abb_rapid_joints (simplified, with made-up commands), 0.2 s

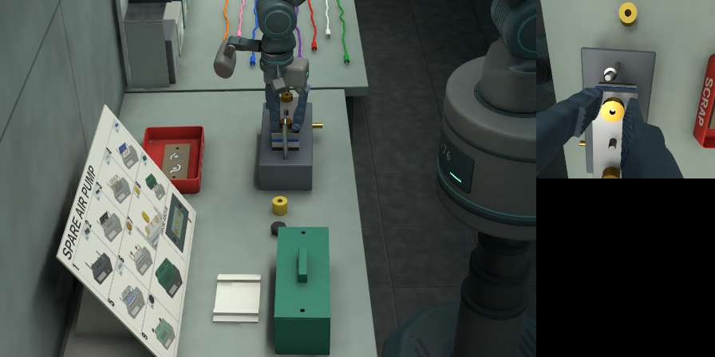R joints 14 31 114 -1 35 110, 510 -117 131, 0 0 -100, 84 -54 0, 29. Torso joints 264. Camera 965 1348 1146, -22 -77 -60, -95 30 -2
MoveAbsJ [13.5,31.3,113.9,-0.6,34.8,109.9], v10, fine, tool0;
g_MoveTo 29.0;
Set_torso [263.6];

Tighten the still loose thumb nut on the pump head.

MoveAbsJ [12.7,31.4,113.8,-0.6,34.7,80.8], v40, fine, tool0;
